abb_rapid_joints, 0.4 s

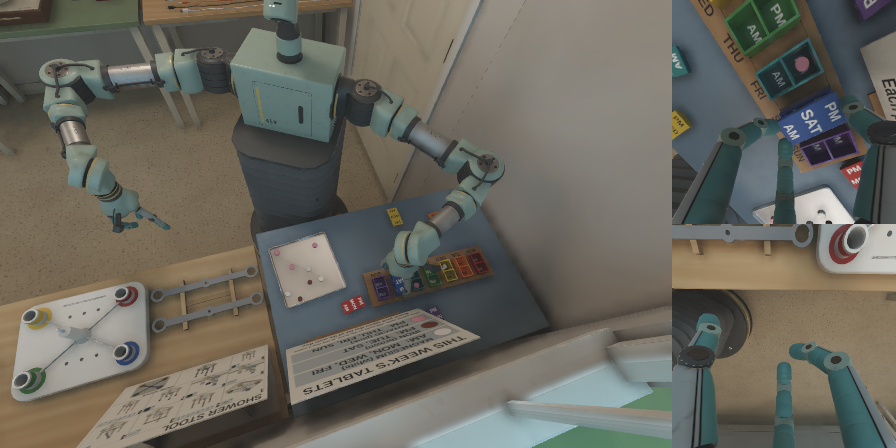R joints 97 65 -103 109 -120 99 -77, 443 -366 99, 0 0 -100, 1 -100 0, 62, tips 0 -85 146, 13 8 147, -14 8 147. L joints 85 72 -96 108 -129 108 30, 390 433 61, -13 8 -99, 88 47 -8, 54, tips 0 74 146, 13 -6 147, -14 -6 146. Torso joints 317. Base. Camera 759 252 959, -47 -4 -88, -22 97 7
T_ROB_R: MoveAbsJ [96.5,65.0,-103.2,109.1,-119.9,98.8,-77.0], vmax, fine, tool0;
T_ROB_R: g_MoveTo 61.9;
T_ROB_R: Set_thumb [0.0,-85.3,146.4];
T_ROB_R: Set_index [13.5,7.9,146.8];
T_ROB_R: Set_middle [-13.7,8.1,146.6];
T_ROB_L: MoveAbsJ [85.1,72.0,-96.1,108.5,-128.8,108.2,30.3], vmax, fine, tool0;
T_ROB_L: g_MoveTo 53.6;
T_ROB_L: Set_thumb [0.0,74.5,146.0];
T_ROB_L: Set_index [13.0,-6.4,147.2];
T_ROB_L: Set_middle [-14.2,-6.1,146.5];
Set_torso [316.6];
Set_base [0.0,0.0,0.0];

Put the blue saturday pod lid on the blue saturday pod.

T_ROB_R: g_MoveTo 61.1;
T_ROB_R: Set_thumb [0.0,-84.6,146.4];
T_ROB_R: Set_index [13.3,7.7,146.7];
T_ROB_R: Set_middle [-13.7,8.0,146.6];
T_ROB_L: MoveAbsJ [84.3,71.4,-96.2,107.7,-128.8,107.4,30.4], vmax, fine, tool0;
T_ROB_L: g_MoveTo 39.1;
T_ROB_L: Set_thumb [0.0,53.7,149.5];
T_ROB_L: Set_index [12.7,6.3,143.7];
T_ROB_L: Set_middle [-13.5,6.2,142.8];
Set_base [0.1,0.1,0.0];
